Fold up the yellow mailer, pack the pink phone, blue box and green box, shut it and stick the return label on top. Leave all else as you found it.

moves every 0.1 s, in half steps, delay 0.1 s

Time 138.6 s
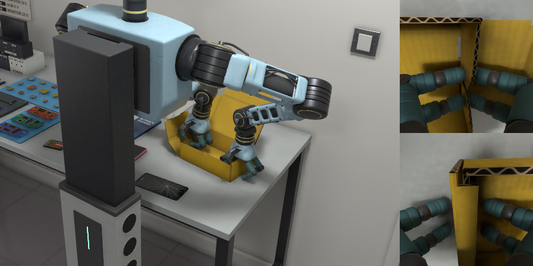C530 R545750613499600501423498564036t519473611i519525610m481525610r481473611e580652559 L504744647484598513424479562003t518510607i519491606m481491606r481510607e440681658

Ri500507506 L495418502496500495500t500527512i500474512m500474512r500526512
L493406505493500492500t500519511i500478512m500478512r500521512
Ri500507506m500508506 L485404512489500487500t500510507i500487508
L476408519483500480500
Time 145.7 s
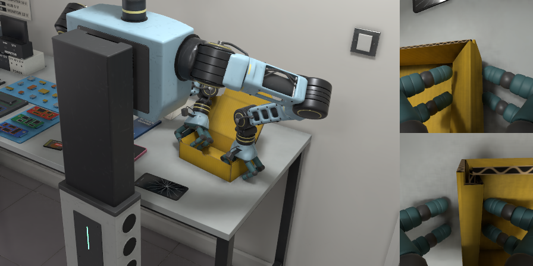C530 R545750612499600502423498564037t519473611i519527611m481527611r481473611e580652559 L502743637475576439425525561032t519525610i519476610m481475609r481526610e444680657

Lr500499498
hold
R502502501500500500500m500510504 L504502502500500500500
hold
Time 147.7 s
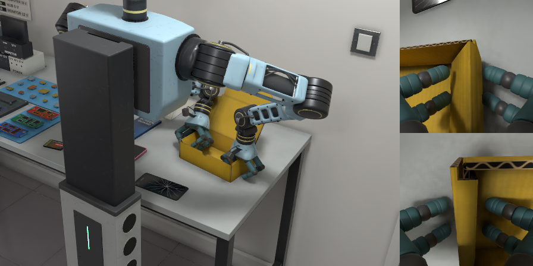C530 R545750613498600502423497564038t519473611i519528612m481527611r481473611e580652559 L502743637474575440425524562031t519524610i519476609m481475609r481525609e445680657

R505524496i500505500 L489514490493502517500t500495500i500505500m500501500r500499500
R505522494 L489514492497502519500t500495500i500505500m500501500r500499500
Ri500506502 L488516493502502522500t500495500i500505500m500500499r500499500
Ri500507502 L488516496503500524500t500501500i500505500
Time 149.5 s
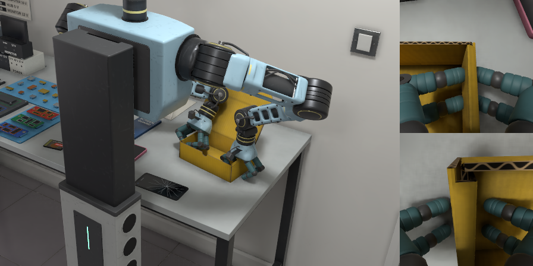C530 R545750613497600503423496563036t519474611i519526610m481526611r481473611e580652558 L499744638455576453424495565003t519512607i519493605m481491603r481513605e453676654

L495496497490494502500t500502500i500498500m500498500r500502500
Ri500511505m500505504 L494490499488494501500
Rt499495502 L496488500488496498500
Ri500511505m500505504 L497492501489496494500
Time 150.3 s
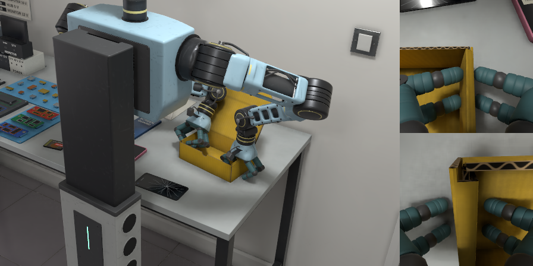C530 R545750613497600503423496563037t519473611i519527611m481527611r481473612e580652558 L499742637457573447423501564009t519515607i519490606m481488604r481515605e451677655

Ri500512506
Rr500500499 Lm500503497
Lt500497503i500498503m500497505r500503504
L498502504501498498500i500497504m500496505
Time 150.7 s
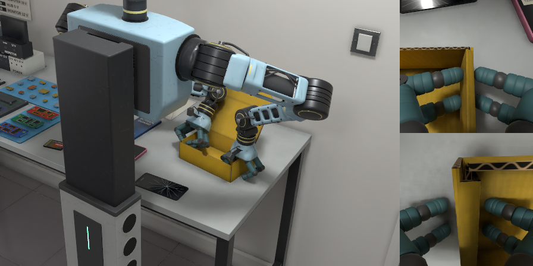C530 R545750613497600504423495563038t519473612i519527611m481527611r481473611e580652558 L499742637457573447423501564008t519515607i519490606m481488604r481516606e451677655

L497502505502496496500t500499502i500497503
L497506505t500500499i500503499m500502500r500497499
Lt500498496i500508494m500509494r500492495
Rt500497501 L499510502t500495495i500511493m500511493r500489493
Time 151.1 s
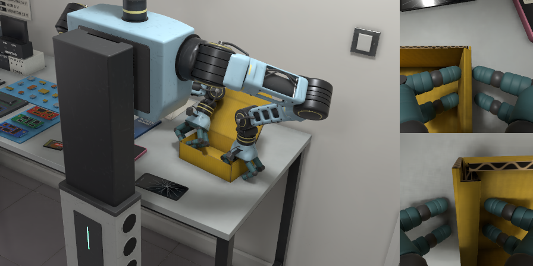C530 R545750613497600504423495563038t519473612i519527611m481527612r481474611e580652558 L499742638459574447422502563008t519513608i519489608m481486607r481515607e450677656

Ri500511505 L499512502502500501500t500496496m500509494
L498516504504500502500t500495498i500509495m500508496r500493497
Rm500504504 L498518504503500504500
L498522504503500506500m500506497
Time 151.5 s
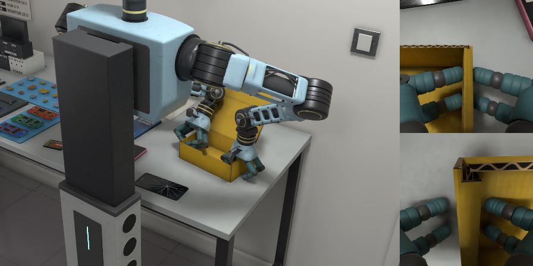C530 R545750613497600504423495563038t519473612i519527611m481527612r481474611e580652558 L499743638459575448422500563004t519511606i519491606m481490606r481512605e450677655

L498526504503500506500m500506496r500494497
Rm500504503 L498528504503500508500
L498530504503500508500
hold
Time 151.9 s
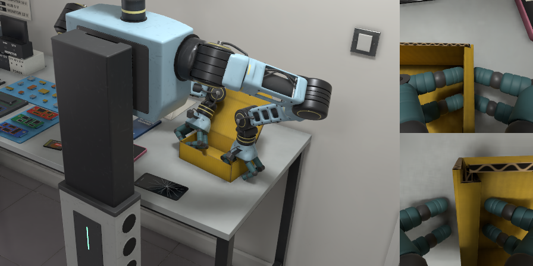C530 R545750613497600504423495563038t519473612i519527611m481527612r481474611e580652558 L498744638457576451422496563003t519511606i519492606m481491606r481511605e452677655

Rt500498500 L498528504
L496526503496500507500
R504504505500500500500 L504502505499500502500
hold
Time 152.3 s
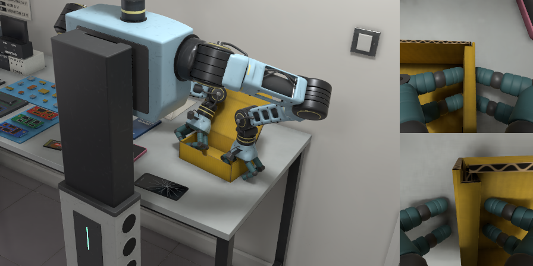C530 R545750613497600504423495564038t519473612i519527612m481528612r481474611e580652558 L499744638457577453422495563003t519512606i519492606m481491606r481511605e452677655

Rt500499500
Rt500500499i500509504m500502502
Ri500508503m500501501 L498504499497500501500
hold
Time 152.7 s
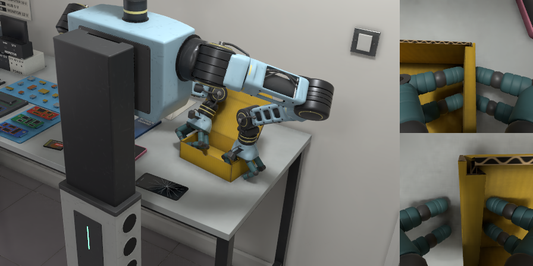C530 R546750613496600504423494563040t519473611i519529613m481529614r481474611e580652557 L499744639457577453423495563004t519512607i519492607m481491606r481512606e452677655

R498514499i500507502m500500499 Lt500496498i500506496m500504497r500496498
R498522499i500506502 L498506499i500506497m500503498
Ri500506502m500499499 L496508498497500505500t500497499i500505497r500497499
R501520498i500507502 L495512497495500509500
Ri500507503m500501500 L496516495495500509500m500503498r500498499
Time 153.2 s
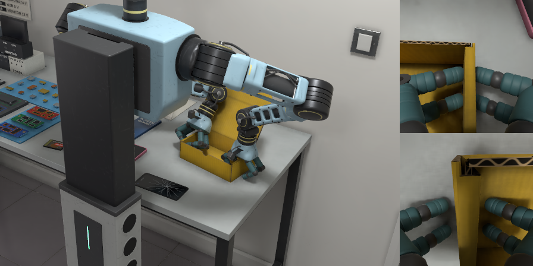C530 R545750614496600505423493563037t519474611i519527611m481527611r481474611e580652558 L499744639456576452423495563004t519512607i519492607m481490606r481512606e453676654

Rt500499501m500501500 L495520497i500504498m500502499
L495524497497498505500t500498499
Rr500499500 L495526497
Rr500499501 L495526497496500507500r500498500
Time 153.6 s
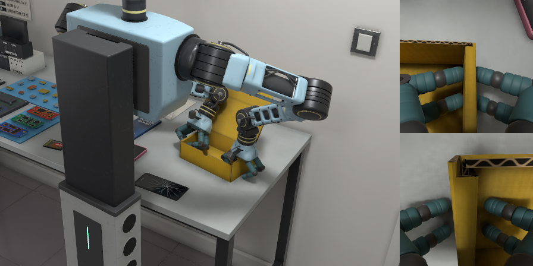C530 R545750614496600505423494563037t519474611i519527611m481527611r481474611e580652558 L499744639455576453423494563004t519513607i519492606m481490606r481512606e454676654

hold
L495522497494500508500
Rt500498502i500508504m500501501
hold
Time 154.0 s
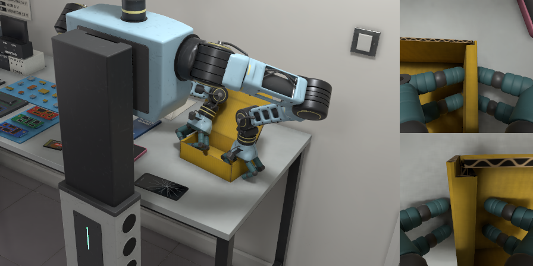C530 R545750614496600504423494563037t519474611i519527611m481527611r481473611e580652558 L499745639456577454423493563004t519513607i519492606m481490606r481512606e454676654

R504502502500500500500 L504502502500500500500
hold
hold
hold
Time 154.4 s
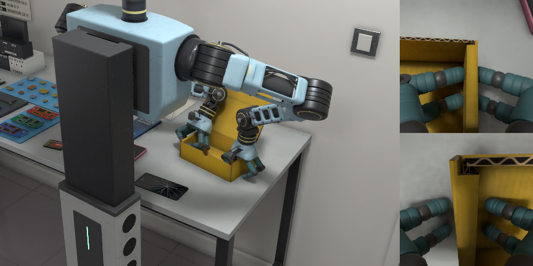C530 R545750614495600504423494563039t519473612i519528612m481528612r481473611e580652557 L500745639457579456423493563005t519513607i519492606m481490607r481513607e452677655

Rm500499500
Ri500506502 Li500503499
Rm500499499 Lt500499499i500501499m500501499r500499499
Rt500499500i500505501 Lt500501500i500499500m500499500r500501500
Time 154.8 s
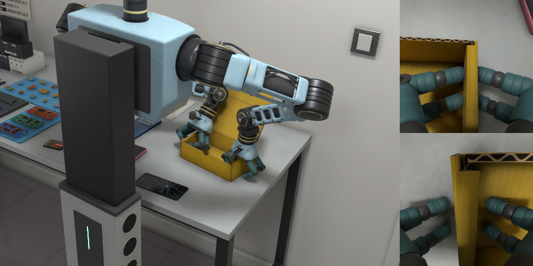C530 R546750614495600505423494563040t519473612i519529613m481527612r481473612e580652557 L500745639456578455423493563005t519514608i519492607m481490607r481513607e453676655

Lt500503500i500497500m500497500r500503500
Ri500504501 Lt500504500i500495500m500495500r500505500
Lt500509501i500486501m500489501r500510501
Ri500504501 Lt500509501r500508501
Ri500504500 Lt500505501i500490502m500492502
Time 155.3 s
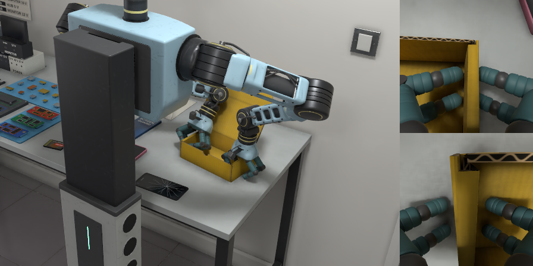C530 R546750614495600505423493563040t519472612i519528613m481527611r481473612e580652557 L500745639456578455423493563020t519520608i519484608m481483607r481519608e453676655

Ri500503500 Lr500502501
Lr500501501
Rt500500499i500503500
L498496499500500500500m500499500
L498488499505500496500
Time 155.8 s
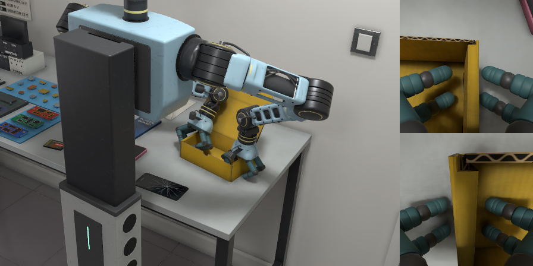C530 R545750614495600505423494563039t519473611i519528612m481527611r481473612e580652558 L500745639457578455422493563030t519523609i519477609m481478609r481523609e453676655

Ri500503500 L498486499507500495500
hold
Ri500503500 L496494498
hold
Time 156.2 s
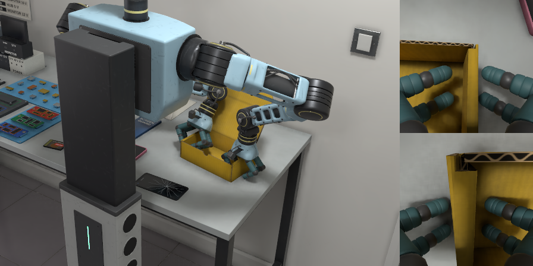C530 R546750614496600505423494563038t519473611i519527612m481527611r481473611e580652557 L500743639459581458422493563030t519523609i519477609m481477609r481523609e450677656

hold
hold
Ri500502499
hold
hold
Rt500499501i500503500 L496500498
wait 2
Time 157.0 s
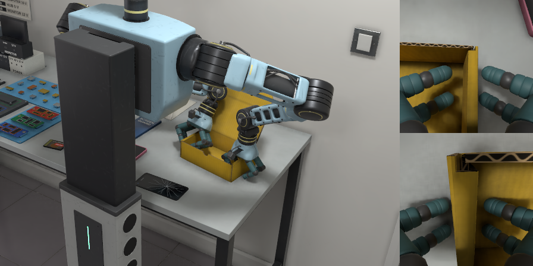C530 R546750614496600505423494564036t519474611i519526611m481527611r481473611e580652558 L500743639458580457422493563030t519523609i519477609m481477609r481523609e450677656

hold
Rt500498502i500502501m500501501r500499501 L499488502513500489500t500504503i500495503m500495503r500504503
Ri500501501 L501476503527500478500
L501464503540500467500
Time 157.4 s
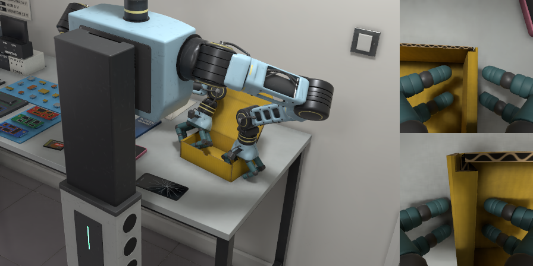C530 R546750614496600505423494564037t519474611i519527611m481527611r481473611e580652558 L500742640463585463422493562035t519526611i519475611m481474611r481525611e446677658

R498502499t500497502i500501501 L499462502546500461500m500498501r500502501
R498490499r500499501 L498458499546500459500
R498474499i500501501 L496454500544500460500
R498452499 L484442505535502464500
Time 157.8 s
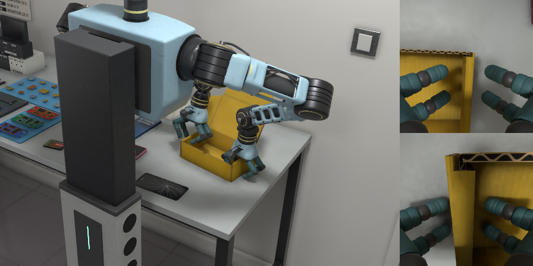C530 R546749614496600504423494564040t519471613i519528612m481527612r481472612e580651557 L501735641484598488421494560038t519527612i519473612m481473612r481527612e435678664

R498432499t500501499 L468432510526500468500
R498418499 L437440512514492478500
R498410499500494500500i500499500 L410460512507482488500
R504416493498466499500e509458478 L393482510502474496500e389510496
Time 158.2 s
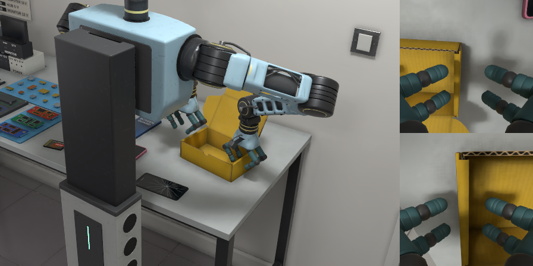C530 R546737614496600505423494563039t519472612i519528612m481527612r481472612e582646553 L493725643499600499418500557038t519527612i519473612m481473612r481527612e422676669

R512424486497432496500e509456478 L389498509500472500500e384522471
R522432480498408495500e507456474 L388514507501474503500e381524456
R535436476498396495500 L389524505500478504500e382512454
R563436470498396495500 L390530503500480504500e384498455
